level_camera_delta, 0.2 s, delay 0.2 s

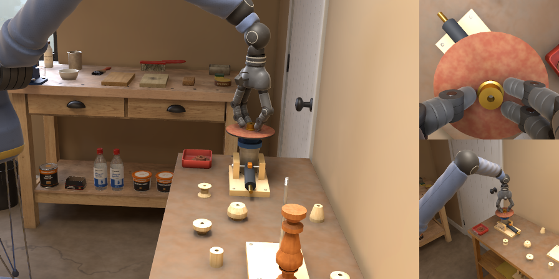R 146 451 1506, 0 100 0, -69 0 73, 30, tips 0 -27 176, 15 26 178, -15 26 178. Base. Camera 1504, 1 32 95, 100 -4 0

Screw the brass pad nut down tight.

R500499502500399500501t500500500i500500500m500500500 B500500500
